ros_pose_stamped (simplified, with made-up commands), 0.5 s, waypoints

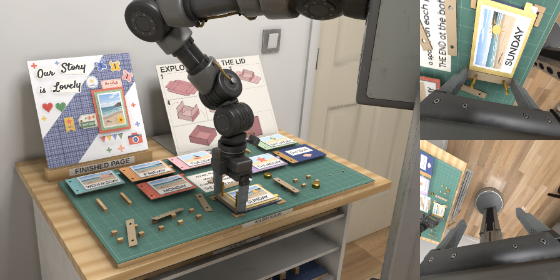R 305 -86 1318, 0 0 -100, 0 -100 0, 110. L 192 441 877, 0 0 -100, -64 -77 0, 94. Base. Camera -842 189 1448, 89 27 -37, 30 -95 3
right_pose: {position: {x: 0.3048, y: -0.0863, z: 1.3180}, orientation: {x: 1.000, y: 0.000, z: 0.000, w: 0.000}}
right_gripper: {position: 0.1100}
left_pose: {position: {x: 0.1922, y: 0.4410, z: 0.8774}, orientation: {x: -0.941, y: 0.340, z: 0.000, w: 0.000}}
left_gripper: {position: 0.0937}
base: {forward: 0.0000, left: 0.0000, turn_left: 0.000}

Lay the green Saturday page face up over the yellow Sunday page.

right_pose: {position: {x: 0.3043, y: -0.0865, z: 1.3180}, orientation: {x: 1.000, y: 0.000, z: 0.000, w: 0.000}}
left_pose: {position: {x: 0.1920, y: 0.4414, z: 0.8827}, orientation: {x: -0.941, y: 0.340, z: 0.000, w: 0.000}}
left_gripper: {position: 0.1097}
base: {forward: -0.0002, left: 0.0000, turn_left: 0.000}
